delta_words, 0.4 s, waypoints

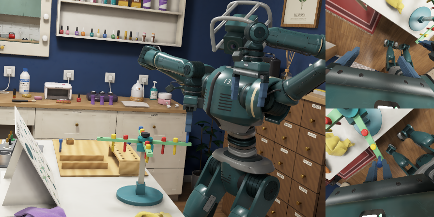R 125 333 1527, 1 100 -1, 13 1 99, 15. L 284 185 1352, 0 100 0, -54 0 84, 110. Base. Camera 603, 2 17 98, 100 -10 0

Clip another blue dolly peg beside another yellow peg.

R down 10 tipaway 0 close 15 L right 0 B500500500
